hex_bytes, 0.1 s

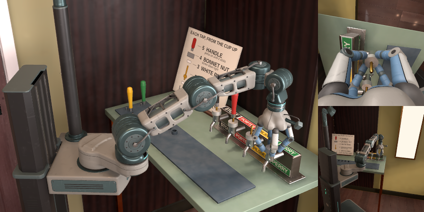R 381 881 1348, 0 100 0, -99 0 13, 36, tips 0 -26 156, 28 0 157, 0 28 157, -27 0 157. Base. Camera 1011, -1 46 89, 100 2 0

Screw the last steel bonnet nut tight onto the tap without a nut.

800800800800800800C0D800800800800800800800800800800800800800800800
